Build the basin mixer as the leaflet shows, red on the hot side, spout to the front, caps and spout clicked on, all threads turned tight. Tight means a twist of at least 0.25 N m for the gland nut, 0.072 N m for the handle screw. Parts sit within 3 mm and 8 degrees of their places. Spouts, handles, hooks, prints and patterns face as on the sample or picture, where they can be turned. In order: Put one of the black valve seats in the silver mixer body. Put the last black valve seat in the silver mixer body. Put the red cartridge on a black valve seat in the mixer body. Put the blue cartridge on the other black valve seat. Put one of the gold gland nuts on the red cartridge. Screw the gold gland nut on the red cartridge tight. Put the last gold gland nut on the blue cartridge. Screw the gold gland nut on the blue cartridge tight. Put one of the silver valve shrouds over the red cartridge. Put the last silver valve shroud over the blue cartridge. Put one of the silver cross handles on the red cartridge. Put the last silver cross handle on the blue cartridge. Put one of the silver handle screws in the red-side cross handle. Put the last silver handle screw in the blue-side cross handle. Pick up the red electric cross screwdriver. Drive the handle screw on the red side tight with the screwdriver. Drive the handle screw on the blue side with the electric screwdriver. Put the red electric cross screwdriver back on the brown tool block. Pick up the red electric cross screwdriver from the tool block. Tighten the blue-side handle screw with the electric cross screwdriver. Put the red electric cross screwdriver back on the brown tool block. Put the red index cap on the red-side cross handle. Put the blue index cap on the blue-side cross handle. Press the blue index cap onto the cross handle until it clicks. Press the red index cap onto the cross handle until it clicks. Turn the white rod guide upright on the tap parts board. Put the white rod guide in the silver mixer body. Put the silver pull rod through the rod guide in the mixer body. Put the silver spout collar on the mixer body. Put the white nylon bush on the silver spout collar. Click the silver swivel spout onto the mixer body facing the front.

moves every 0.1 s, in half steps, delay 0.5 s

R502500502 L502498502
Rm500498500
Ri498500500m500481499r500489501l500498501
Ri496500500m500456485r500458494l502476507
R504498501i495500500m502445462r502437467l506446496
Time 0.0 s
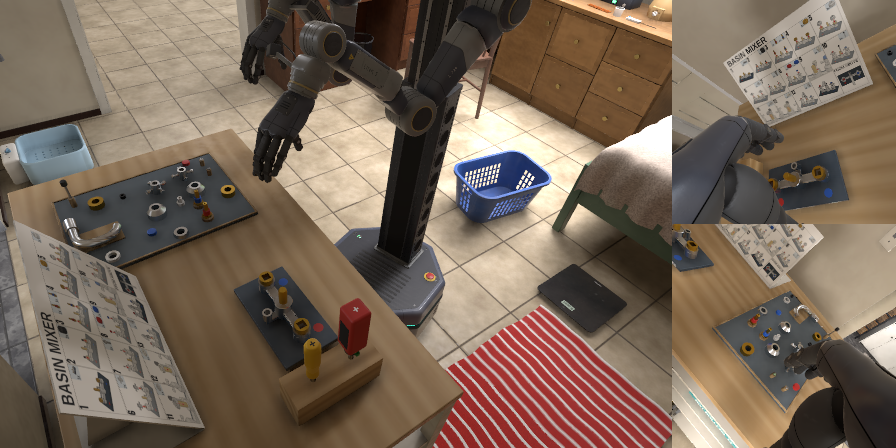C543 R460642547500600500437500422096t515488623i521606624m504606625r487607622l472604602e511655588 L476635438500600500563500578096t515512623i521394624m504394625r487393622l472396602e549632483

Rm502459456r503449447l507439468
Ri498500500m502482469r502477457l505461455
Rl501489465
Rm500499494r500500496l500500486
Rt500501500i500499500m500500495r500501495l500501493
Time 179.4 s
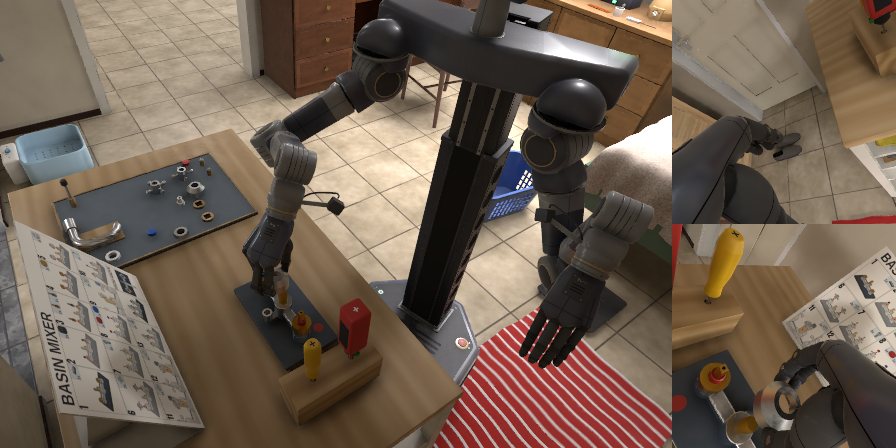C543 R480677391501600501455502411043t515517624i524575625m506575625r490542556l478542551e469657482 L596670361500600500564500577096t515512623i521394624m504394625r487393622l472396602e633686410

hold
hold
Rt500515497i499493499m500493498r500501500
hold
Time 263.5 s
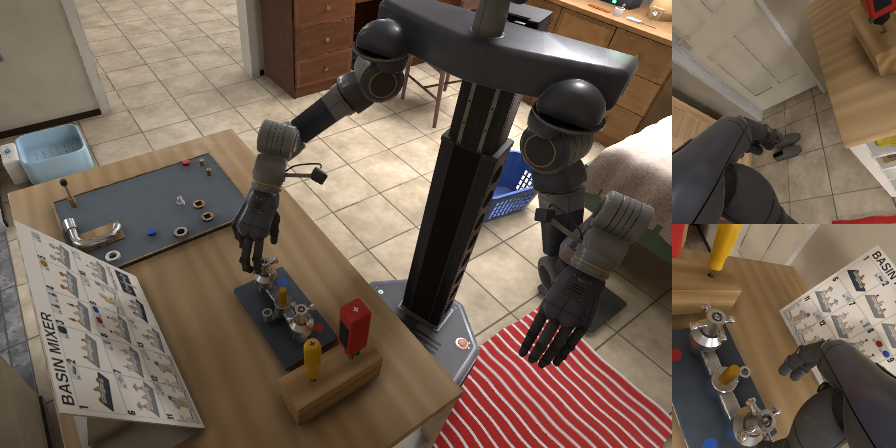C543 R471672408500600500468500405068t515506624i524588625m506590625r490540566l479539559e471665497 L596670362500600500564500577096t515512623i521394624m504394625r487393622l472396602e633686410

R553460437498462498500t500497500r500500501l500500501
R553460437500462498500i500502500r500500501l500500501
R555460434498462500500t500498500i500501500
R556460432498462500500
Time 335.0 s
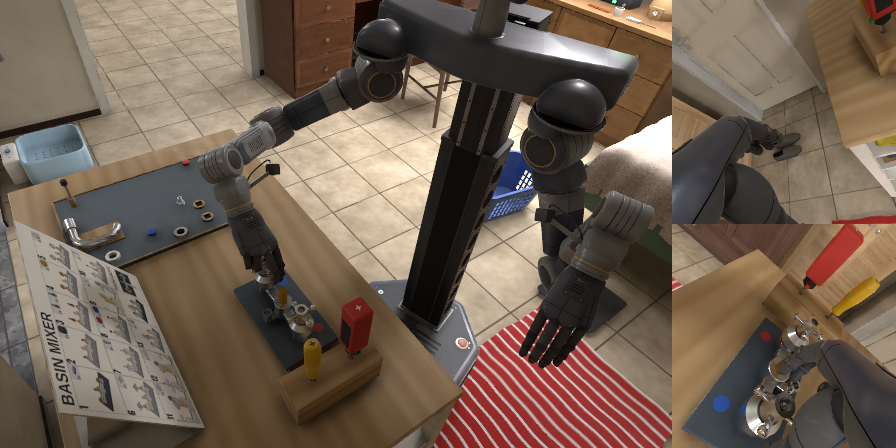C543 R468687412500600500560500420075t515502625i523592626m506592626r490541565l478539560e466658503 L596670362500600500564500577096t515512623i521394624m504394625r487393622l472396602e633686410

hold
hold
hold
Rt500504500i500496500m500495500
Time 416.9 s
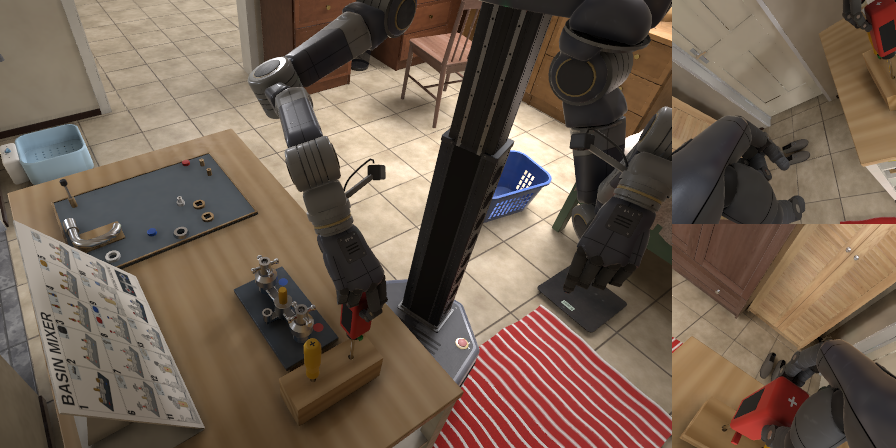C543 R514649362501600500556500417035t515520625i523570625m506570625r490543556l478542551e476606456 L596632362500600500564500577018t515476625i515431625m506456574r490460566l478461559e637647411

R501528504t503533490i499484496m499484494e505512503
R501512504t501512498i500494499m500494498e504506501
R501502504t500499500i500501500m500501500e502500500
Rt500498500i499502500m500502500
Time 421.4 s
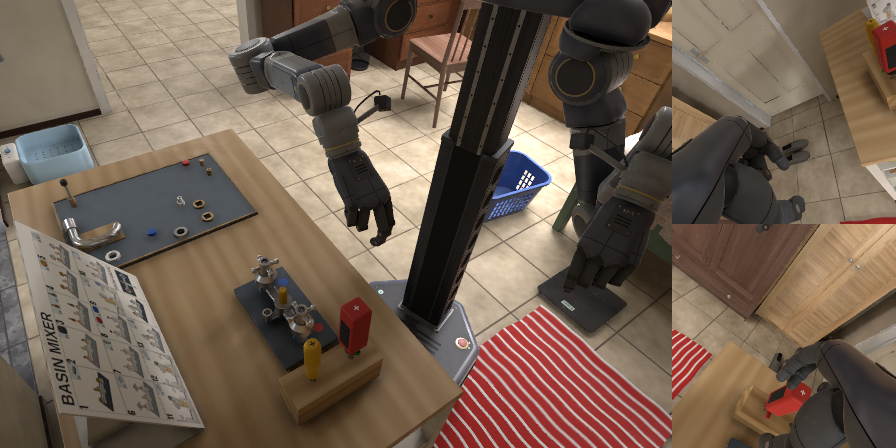C543 R517636392501600500556500417055t514512625i523581626m506581626r490540566l479539559e463605477 L596632362500600500564500577018t515476625i515431625m506456574r490460566l478461559e637647410

R501552504e501550504 L501552504e492550512
R501546504e500546502 L500546502e495546505
R501540504e500542500 L500538502e500540498
R500538502e500540500 L500538502e500540498
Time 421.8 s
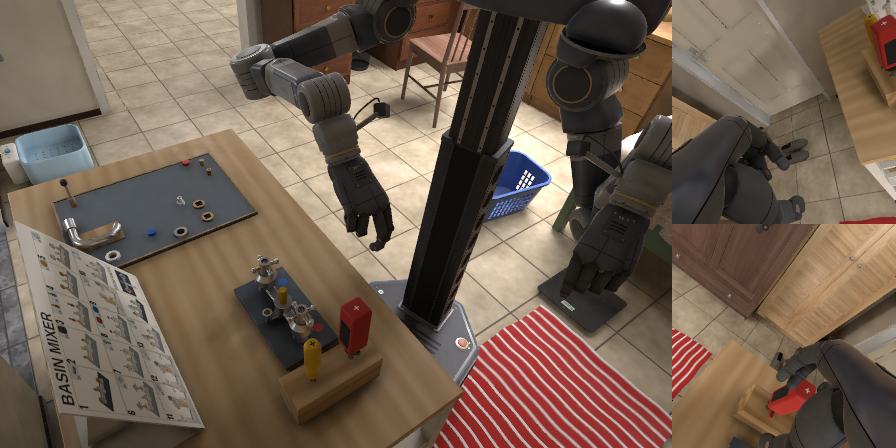C543 R517641392501600500556500417055t514512625i523582626m506581626r490540566l479539559e463611477 L596638362500600500564500577018t515476625i515431625m506456574r490460566l478461559e637654411

R500538502e500540500 L500538502e501538496
R500538502e500540500 L500538502e502540498
R500538502e500540500 L501538504e502538498
R500540502e500542500 L501540504e500540500
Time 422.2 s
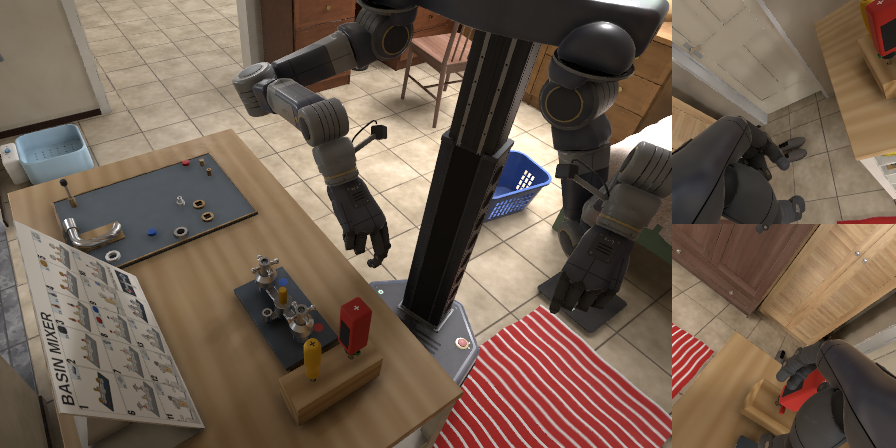C543 R517651392501600500556500417055t514512625i523581626m506581626r490540566l479539559e463619478 L596647362500600500564500577018t515476625i515431625m506456574r490460566l478461559e636662413

R500538502e500540500 L500538502e501540496
R500538502e500540500 L500538502e501540496
R500538502e500542500 L500538502e502540498
R501540504e500542502 L501540504e500540498
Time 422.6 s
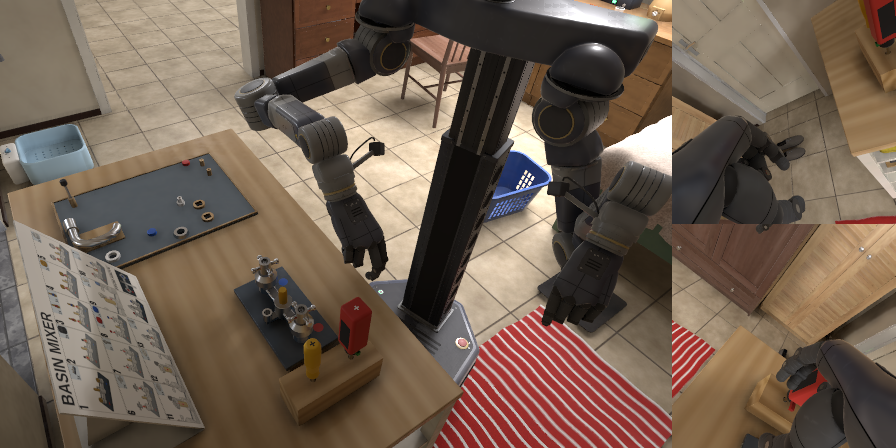C543 R517661392501600500556500417055t514512625i523582626m506581626r490540566l479539559e463630478 L596657362500600500564500577018t515476625i515431625m506456574r490460566l478461559e636673412

R501542504e500542502 L501540504e500542500
R500540502e500540500 L500538502e502540498
R500536502e500540500 L500538502e501538496
R500538502e500542500 L500540502e500540498
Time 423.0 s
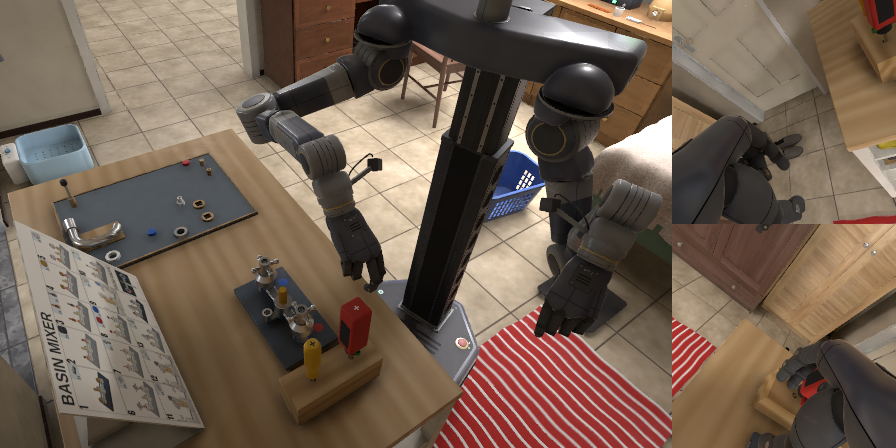C543 R517670392501600500556499417055t514512625i523582626m506581626r490540566l479539559e463639478 L596666362500600500564500577018t515476625i515431625m506456574r490460566l478461559e636682412

R500542502e500542502 L500540502e498542500
R500538502e500538500 L500536502e501538496
R500526502e498534498 L500526502e509532484
R500514502e498522498 L500516502e509520484
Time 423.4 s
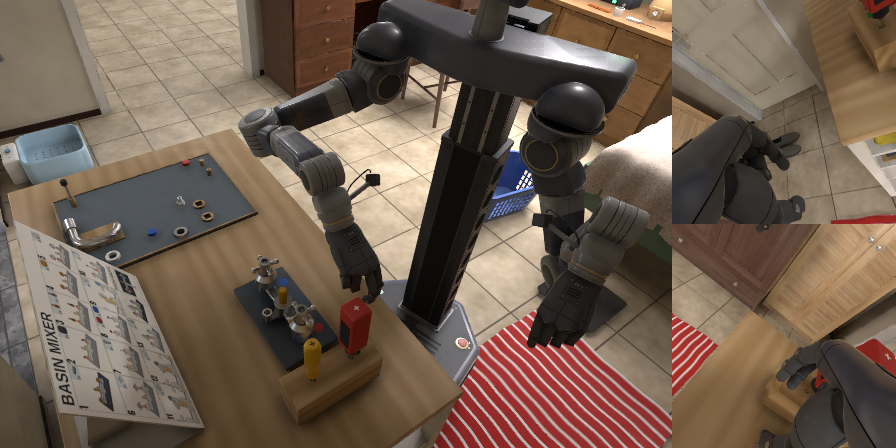C543 R517679392501600500556500417055t514512625i523582626m506581626r490540566l479539559e463648478 L596675362500600500564500577018t515476625i515431625m506456574r490460566l478461559e636691412

hold
hold
hold
hold
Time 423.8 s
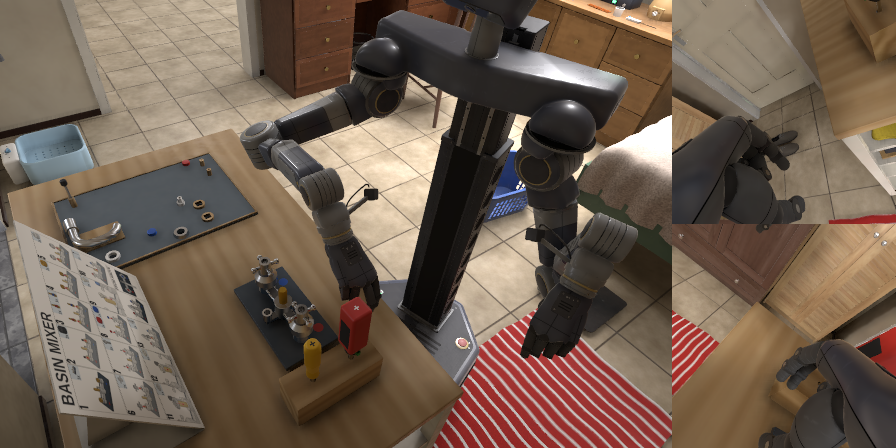C543 R517687392501600500556500417055t514512625i523581626m506581626r490540566l479539559e463656477 L596683362500600500564500577018t515476625i515431625m506456574r490460566l478461559e637699411

hold
R495484507t501505500i500495500m500494500
R487466517500504500500
R471466535500508500500t500505500i500495500m500494500
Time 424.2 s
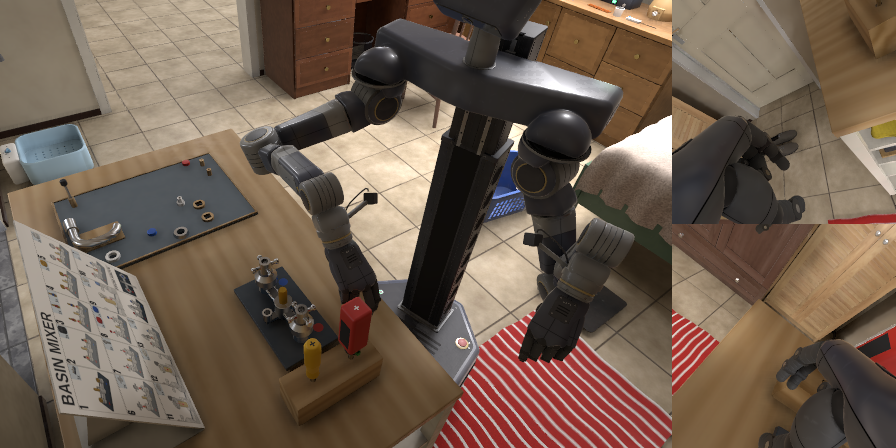C543 R517688392501600500556499417055t514512625i523582626m506581626r490540566l479539559e463657477 L596685362500600500564500577018t515476625i515431625m506456574r490460566l478461559e637700410

R455476555500512500500t500504500i500494500m500496500
R438488571500514500500t500504500e481506588
R430498581500516500500t500504500e486512604
R427504584500518500500t500507499i500497499m500496499e497518607
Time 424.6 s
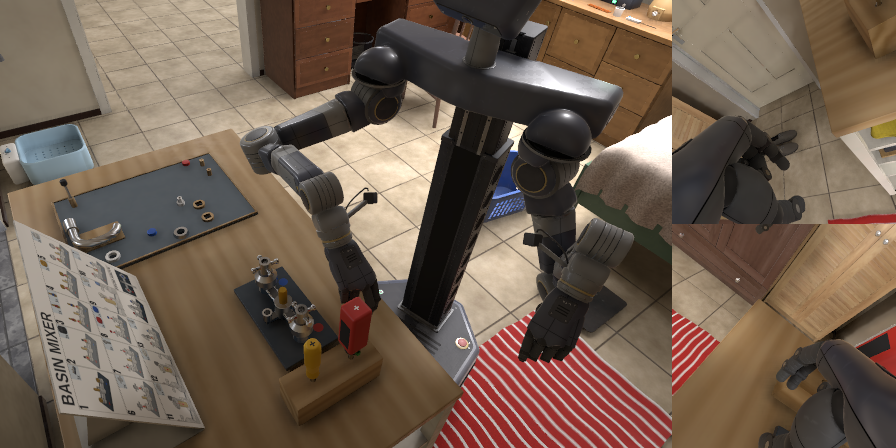C543 R516686393501600500556500417050t515514625i523579626m506578626r490540566l479539559e462656478 L596685362500600500564500577018t515476625i515431625m506456574r490460566l478461559e637700410

R429504584500520500500t500502500i500500499m500499500e508520607
R429506584500520500500i500501500e517518605
R429508584502520500500e525518603
R426506582502522500500m500501500e532518595
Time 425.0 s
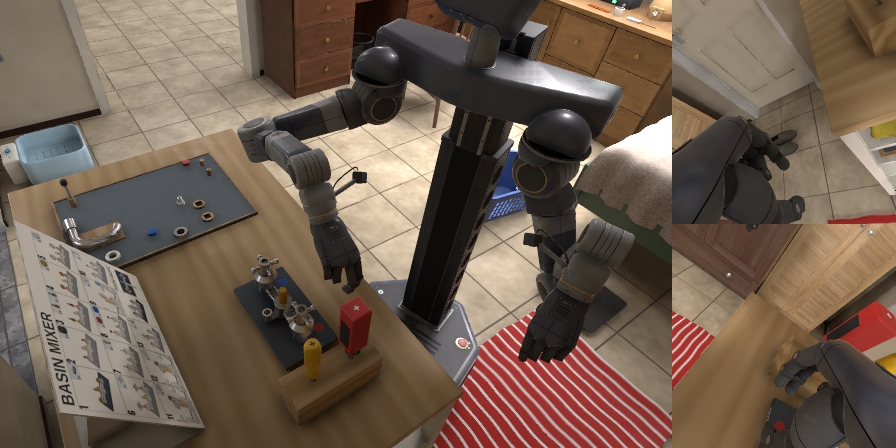C543 R505681405501600500548499412039t515519625i523573626m506573626r490540566l479539559e459657496 L596685362500600500564500577018t515476625i515431625m506456574r490460566l478461559e637700410

R426506582502522500500e539516590
R428506582502522502500e544514584
R428506582500522502500e548512575
R429506584500522500500e550512569
